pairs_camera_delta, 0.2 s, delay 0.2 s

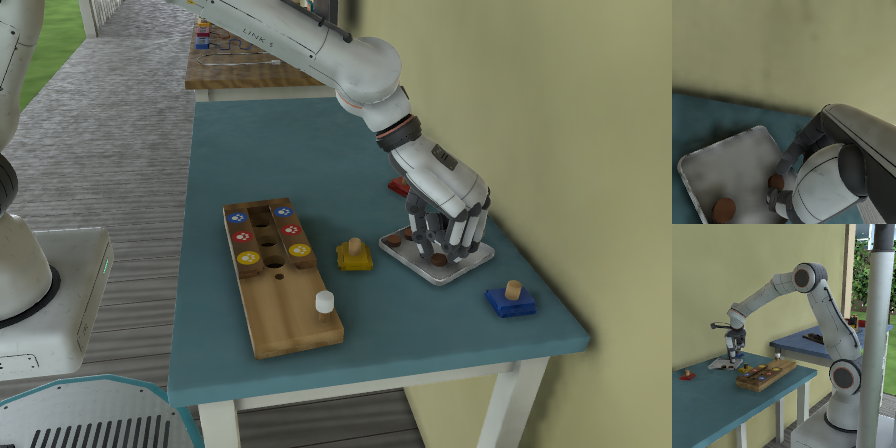R 163 42 804, -4 84 54, 91 25 -33, 8, tips 22 45 176, 24 88 177, 7 62 104, -14 57 93, -30 56 84. Base. Camera 489, 3 -84 -54

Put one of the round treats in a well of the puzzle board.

position x=+0 y=+4 z=+2 rotation rx=+0.0 ry=+0.0 rz=-0.1 grip=-3 thumb thumb_x=+0 thumb_y=+4 thumb_z=+0 index index_x=-1 index_y=-1 index_z=+0 middle middle_x=+0 middle_y=+0 middle_z=-1 ring ring_x=+0 ring_y=+0 ring_z=-1 little little_x=+1 little_y=+0 little_z=-1 | base forward=+0 left=+0 turn_left=+0.0
